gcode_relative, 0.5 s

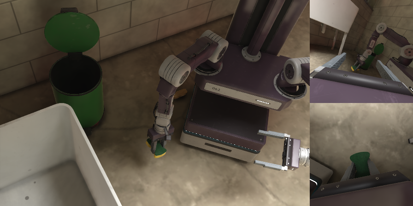R 374 -291 203, 20 4 -98, 70 -71 12, 39. L 400 89 512, 5 -100 -7, -98 -6 20, 110. Camera 1097 -244 1668, -55 -7 -83, -27 96 9

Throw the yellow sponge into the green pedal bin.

T1 G91 G1 X-7.0 Y-102.7 Z58.7 A-3.4 B-3.1 C-17.5 S34.2
T2 G91 G1 X0.0 Y-0.1 Z0.0
